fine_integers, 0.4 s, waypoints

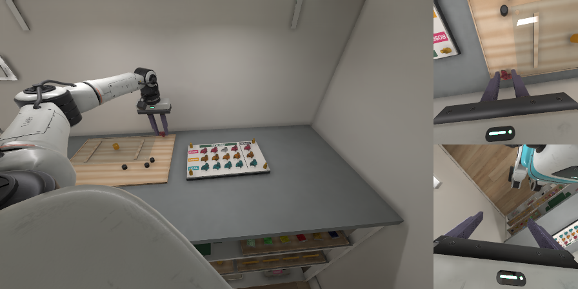R 293 -231 383, 0 0 -100, 0 100 0, 128. L 419 678 48, 7 8 -99, -73 68 0, 33. Base. Head 43 39. Camera 133 58 487, 57 53 -63, 68 -73 0
29255,-23136,38304,21,31410,5,12800,41855,67843,4849,-12137,27983,672,3262,0,0,0,7502,6811

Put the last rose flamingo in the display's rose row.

29248,-23143,38306,21,31407,7,12800,39862,64563,4961,-12137,27995,637,6,-11,0,-1,7499,6811
